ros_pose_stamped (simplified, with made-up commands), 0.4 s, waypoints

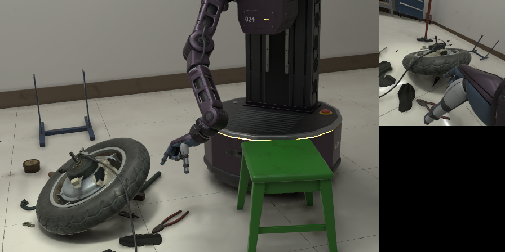R 533 -108 215, 39 -10 -91, -18 -98 3, 60, tips 13 -11 103, 13 89 104, 5 36 63, -9 34 56, -18 33 50. Camera 1852 736 877, -81 -48 -32, -50 87 -4
pose: {position: {x: 0.5328, y: -0.1084, z: 0.2149}, orientation: {x: 0.975, y: -0.084, z: 0.205, w: 0.035}}
gripper: {position: 0.0605}
thumb: {thumb_x: 0.0127, thumb_y: -0.0106, thumb_z: 0.1032}
index: {index_x: 0.0131, index_y: 0.0889, index_z: 0.1039}
middle: {middle_x: 0.0053, middle_y: 0.0361, middle_z: 0.0630}
ring: {ring_x: -0.0085, ring_y: 0.0339, ring_z: 0.0557}
little: {little_x: -0.0179, little_y: 0.0330, little_z: 0.0503}

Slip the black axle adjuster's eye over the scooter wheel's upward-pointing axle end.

pose: {position: {x: 0.5331, y: -0.1082, z: 0.1172}, orientation: {x: 0.975, y: -0.084, z: 0.205, w: 0.035}}
gripper: {position: 0.0606}
thumb: {thumb_x: 0.0125, thumb_y: -0.0103, thumb_z: 0.1033}
index: {index_x: 0.0136, index_y: 0.0890, index_z: 0.1043}
middle: {middle_x: 0.0051, middle_y: 0.0358, middle_z: 0.0632}
ring: {ring_x: -0.0086, ring_y: 0.0341, ring_z: 0.0556}
little: {little_x: -0.0180, little_y: 0.0323, little_z: 0.0504}
